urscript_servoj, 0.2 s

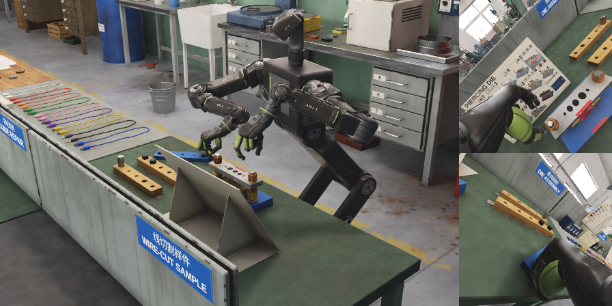R joints 71 24 -97 129 16 -109 105, 413 -54 16, 27 -5 -96, 95 -14 28, 0, tips 21 44 80, 18 45 123, 6 44 74, -10 40 66, -23 38 60. L joints 72 82 -47 113 80 -83 29, 441 391 210, 0 0 -100, -100 0 0, 42, tips 15 -18 125, 24 -75 126, 6 -76 125, -10 -40 66, -21 -39 60. Torso joints 368. Base. Camera 1195 1846 939, -39 -83 -41, -90 43 -3
servoj([1.2338, 0.4267, -1.6975, 2.2548, 0.2864, -1.9067, 1.8406]) # right
rq_move(255) # right
set_thumb([0.021, 0.044, 0.080]) # right
set_index([0.018, 0.045, 0.123]) # right
set_middle([0.006, 0.044, 0.074]) # right
set_ring([-0.010, 0.040, 0.066]) # right
set_little([-0.023, 0.038, 0.060]) # right
servoj([1.2620, 1.4266, -0.8121, 1.9789, 1.3881, -1.4433, 0.5122]) # left
rq_move(143) # left
set_thumb([0.015, -0.018, 0.125]) # left
set_index([0.024, -0.075, 0.126]) # left
set_middle([0.006, -0.076, 0.125]) # left
set_ring([-0.010, -0.040, 0.066]) # left
set_little([-0.021, -0.039, 0.060]) # left
set_torso([0.368])
set_base([0.000, 0.000, 0.0000])

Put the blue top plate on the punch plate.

servoj([1.2340, 0.3000, -1.6984, 2.1849, 0.3092, -1.9532, 1.8666]) # right
set_index([0.018, 0.042, 0.122]) # right
set_little([-0.022, 0.038, 0.061]) # right
servoj([1.2626, 1.4267, -0.8115, 1.9777, 1.3896, -1.4436, 0.5112]) # left
rq_move(142) # left
set_little([-0.021, -0.039, 0.059]) # left
set_base([0.000, 0.000, 0.0002])
